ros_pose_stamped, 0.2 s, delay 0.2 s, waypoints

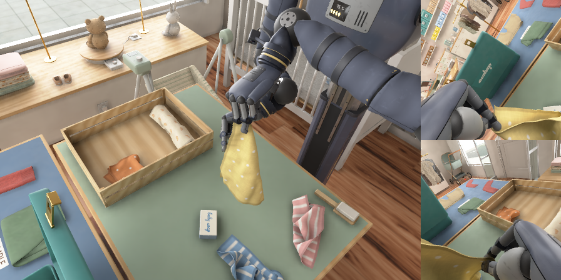R 471 -42 1007, 70 40 -60, 44 -89 -8, 0, tips 15 40 125, 16 52 126, 6 45 63, -10 43 56, -22 42 51. L 507 34 1164, 14 29 -95, -98 20 -9, 0, tips 7 -52 121, 19 -36 119, 6 -46 62, -10 -43 56, -22 -42 51. Base. Camera 872 328 1604, -46 -51 -72, -76 65 3
right_pose: {position: {x: 0.4712, y: -0.0424, z: 1.0073}, orientation: {x: -0.873, y: -0.186, z: -0.429, w: 0.135}}
right_gripper: {position: 0.0000}
right_thumb: {thumb_x: 0.0148, thumb_y: 0.0400, thumb_z: 0.1250}
right_index: {index_x: 0.0164, index_y: 0.0524, index_z: 0.1258}
right_middle: {middle_x: 0.0063, middle_y: 0.0450, middle_z: 0.0628}
right_ring: {ring_x: -0.0100, ring_y: 0.0432, ring_z: 0.0558}
right_little: {little_x: -0.0219, little_y: 0.0418, little_z: 0.0508}
left_pose: {position: {x: 0.5071, y: 0.0336, z: 1.1640}, orientation: {x: -0.629, y: 0.760, z: 0.066, w: 0.148}}
left_gripper: {position: 0.0000}
left_thumb: {thumb_x: 0.0071, thumb_y: -0.0521, thumb_z: 0.1207}
left_index: {index_x: 0.0195, index_y: -0.0355, index_z: 0.1194}
left_middle: {middle_x: 0.0064, middle_y: -0.0462, middle_z: 0.0622}
left_ring: {ring_x: -0.0100, ring_y: -0.0429, ring_z: 0.0558}
left_little: {little_x: -0.0219, little_y: -0.0417, little_z: 0.0507}
base: {forward: 0.0000, left: 0.0000, turn_left: 0.000}

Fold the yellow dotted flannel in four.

right_pose: {position: {x: 0.4744, y: -0.0642, z: 1.0175}, orientation: {x: -0.868, y: -0.301, z: -0.379, w: 0.109}}
right_thumb: {thumb_x: 0.0170, thumb_y: 0.0587, thumb_z: 0.1179}
right_index: {index_x: 0.0204, index_y: 0.0338, index_z: 0.1180}
right_middle: {middle_x: 0.0063, middle_y: 0.0447, middle_z: 0.0628}
right_ring: {ring_x: -0.0102, ring_y: 0.0435, ring_z: 0.0556}
right_little: {little_x: -0.0213, little_y: 0.0413, little_z: 0.0512}
left_pose: {position: {x: 0.5071, y: 0.0424, z: 1.1542}, orientation: {x: -0.639, y: 0.760, z: 0.031, w: 0.118}}
left_gripper: {position: 0.0007}
left_thumb: {thumb_x: 0.0175, thumb_y: -0.0643, thumb_z: 0.1154}
left_index: {index_x: 0.0214, index_y: -0.0292, index_z: 0.1157}
left_middle: {middle_x: 0.0065, middle_y: -0.0447, middle_z: 0.0628}
left_ring: {ring_x: -0.0100, ring_y: -0.0425, ring_z: 0.0558}
left_little: {little_x: -0.0213, little_y: -0.0413, little_z: 0.0513}
base: {forward: -0.0003, left: 0.0000, turn_left: 0.001}
